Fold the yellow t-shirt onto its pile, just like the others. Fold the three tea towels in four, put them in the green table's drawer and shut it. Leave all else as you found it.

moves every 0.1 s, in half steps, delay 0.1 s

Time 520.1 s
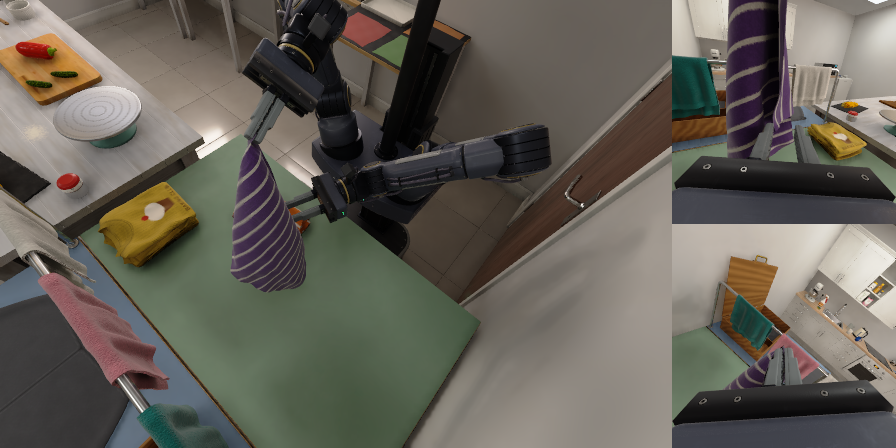C558 R473586338460534415420442514002e484595460 L480658352409511459459500591029e596608362

L487498498
L487498498
L487498498
L487498498
L487500498
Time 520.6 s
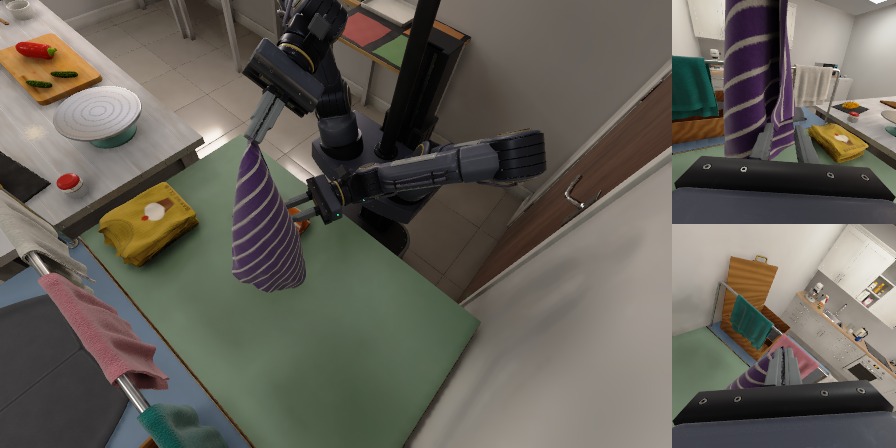C558 R473586338460534415420442514002e484595460 L476658351409511459459500591029e594609359

L487500498
hold
hold
hold
hold
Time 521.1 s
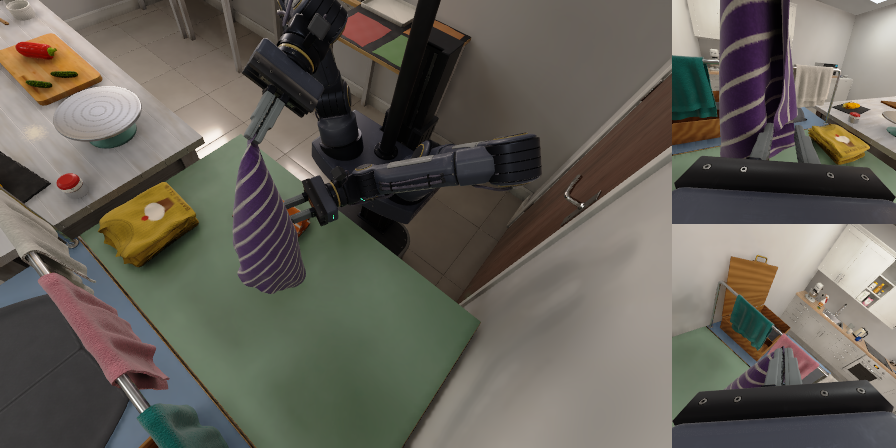C558 R473586338460534415420442514002e484595460 L475658350409511459459500591029e592610358

hold
hold
hold
hold
hold
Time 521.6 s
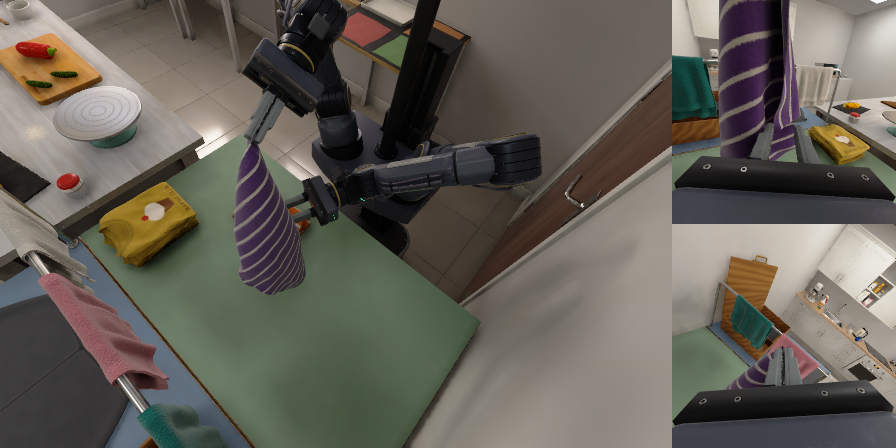C558 R473586338460534415420442514002e484595460 L475658350409511459459500591029e592610358

hold
hold
hold
hold
hold
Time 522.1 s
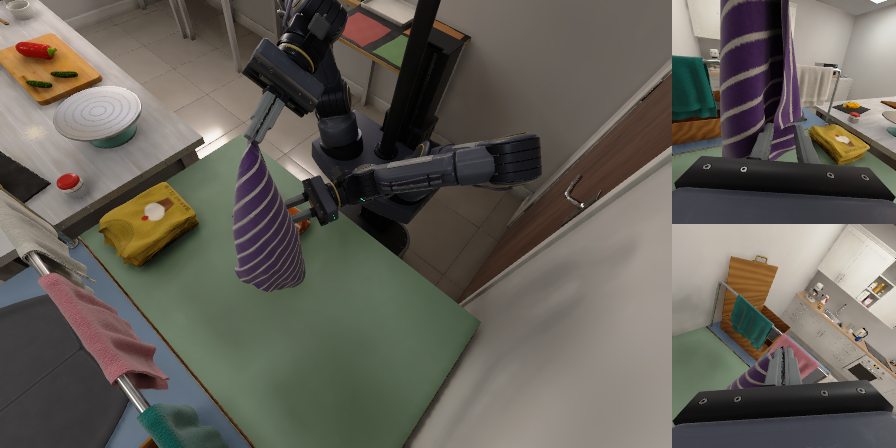C558 R473586338460534415420442514002e484595460 L475658350409511459459500591029e592610358

hold
hold
hold
hold
hold
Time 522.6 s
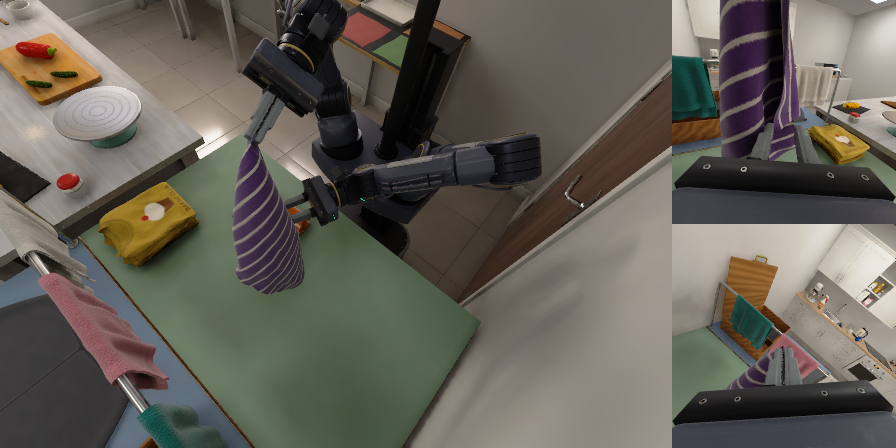C558 R473586338460534415420442514002e484595460 L475658350409511459459500591029e592610358

hold
hold
hold
hold
hold
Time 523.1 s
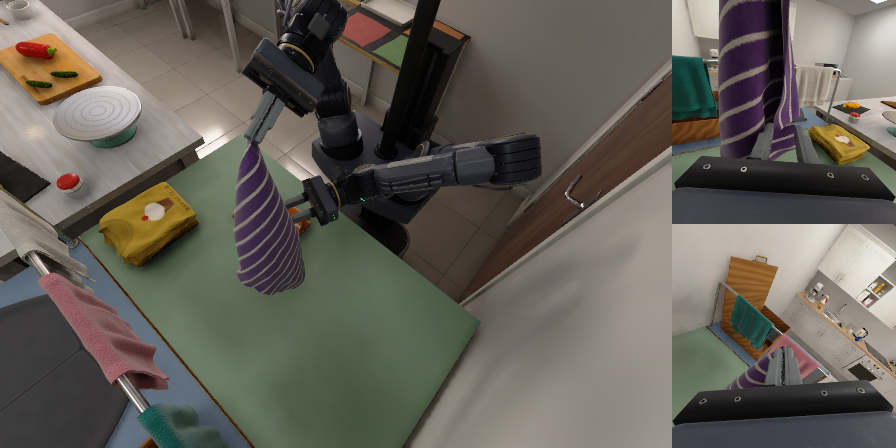C558 R473586338460534415420442514002e484595460 L475658350409511459459500591029e592610358

hold
hold
hold
hold
hold
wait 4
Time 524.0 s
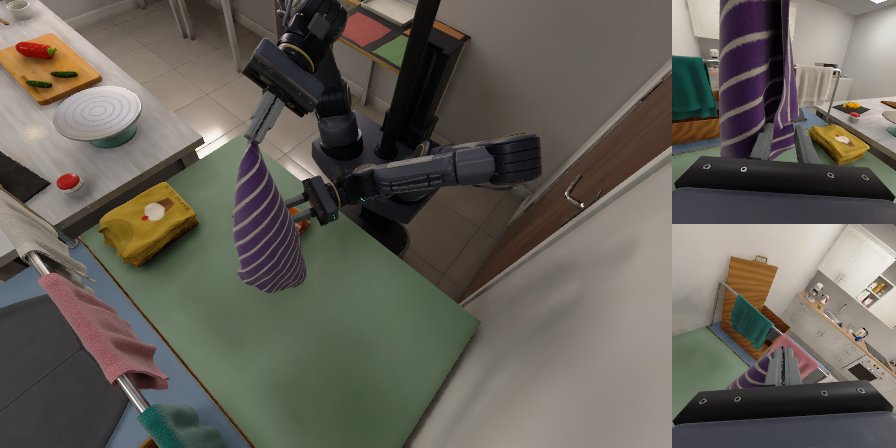C558 R473586338460534415420442514002e484595460 L475658350409511459459500591029e592610358

hold
hold
L514496508
L527496513
L535496515
L535498515
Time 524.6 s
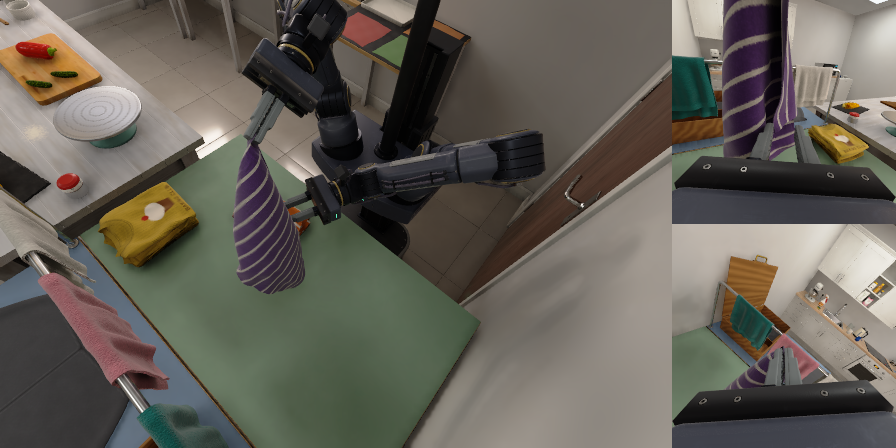C558 R473586338460534415420442514002e484595460 L479658352409511459459500591029e596608362

L536498517
L533498514e527488524
L522498511
hold
hold
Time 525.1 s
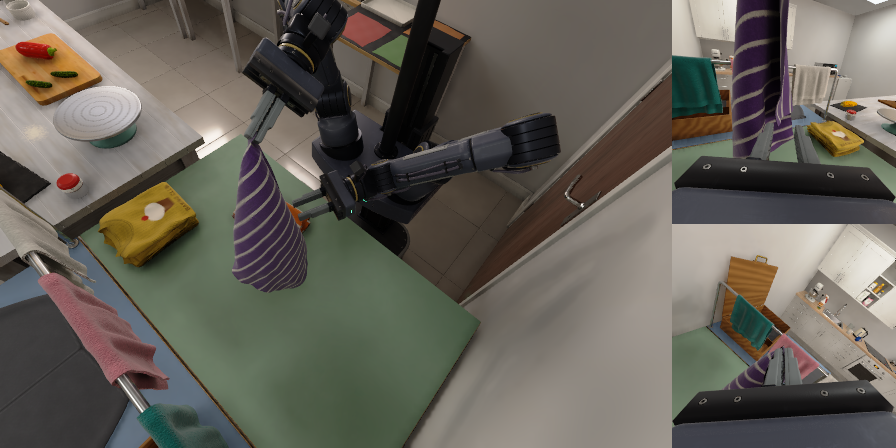C558 R473586338460534415420442514002e484595460 L486658354409511459459500591029e601605367

hold
hold
hold
hold
hold
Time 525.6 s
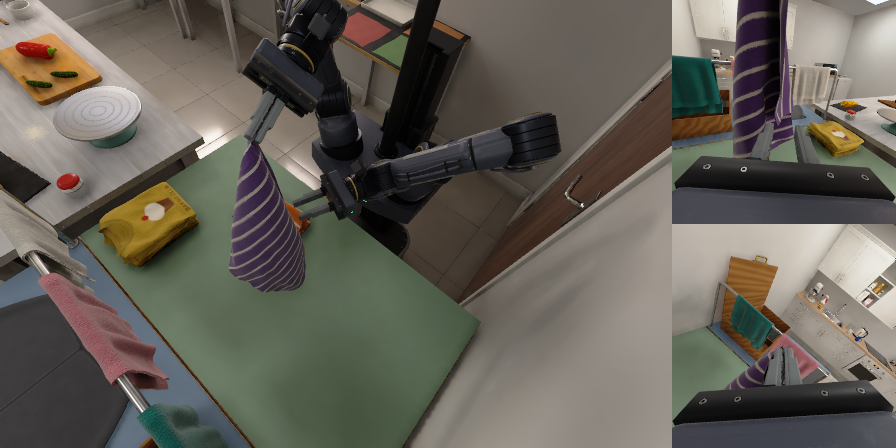C558 R473586338460534415420442514002e484595460 L486658354409511459459500591029e601605367

hold
hold
hold
hold
hold
